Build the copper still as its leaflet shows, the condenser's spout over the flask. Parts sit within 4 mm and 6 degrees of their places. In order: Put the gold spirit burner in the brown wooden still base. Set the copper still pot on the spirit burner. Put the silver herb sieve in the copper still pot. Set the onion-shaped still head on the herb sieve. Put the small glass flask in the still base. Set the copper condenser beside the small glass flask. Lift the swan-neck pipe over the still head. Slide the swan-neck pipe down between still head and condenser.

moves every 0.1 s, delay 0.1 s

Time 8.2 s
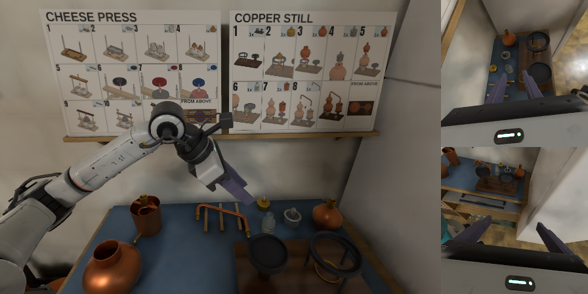C527 R602567229494573568600499509128e599580142 L517582348559578521521510403044e414569323 E537526

hold
L500498503499496501500
L500497507499492502500
L501498511498488502500
L503501514497485502500
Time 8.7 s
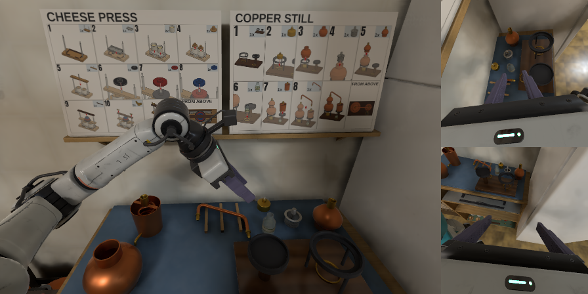C527 R602567229494573568600499509128e599580142 L517581350556579525529510405044e416569324 E537526

L507505516498483502500
L511510516498482502500
L514515517498482501500
L516518517499482501500
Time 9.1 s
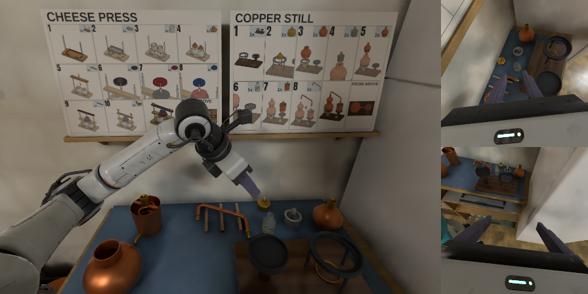C527 R602567229494573568600499509128e599580142 L521584357546582535552507415044e426570327 E537526

L519522517499482500500
L521526517499482499500
L523530517500483499500
L524532518500483499500
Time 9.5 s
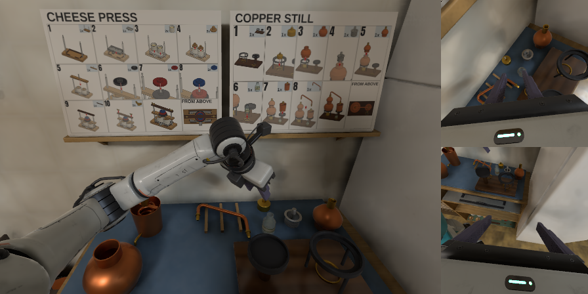C527 R602567229494573568600499509128e599580142 L529595365535583544573505432044e438574329 E537526

L524532518500482498500
L523533518500482498500e530508496
L520532518499483498500e528501498
L517530519498483499500e527496499
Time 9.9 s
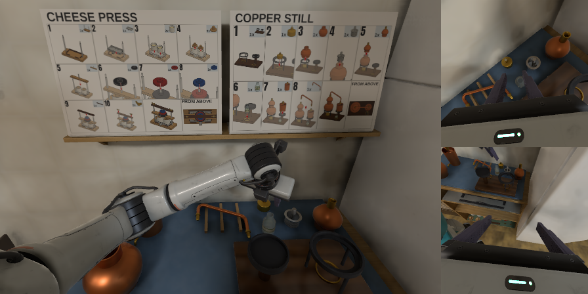C527 R602567229494573568600499509128e599580142 L539610373523583551589504454044e452579327 E537526

L512527520496483499500e526490501
L508524521495483499500e524486502
L501519521493485500500e522488501
L495515520492487500500
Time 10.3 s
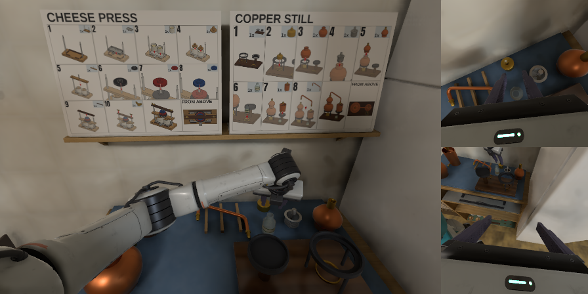C527 R602567229494573568600499509128e599580142 L544621382510586550598501479044e464575328 E537526

L492509515493490500500
L492504510495493500500
L495501505
L498500502499499500500
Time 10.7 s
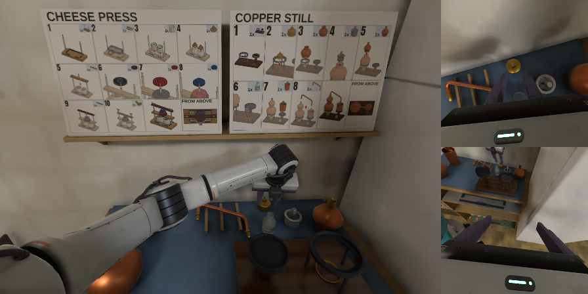C527 R602566229494573568600499509128e599580142 L541624388503591542600500492044e471572327 E537526

hold
hold
L501504506
L501508514
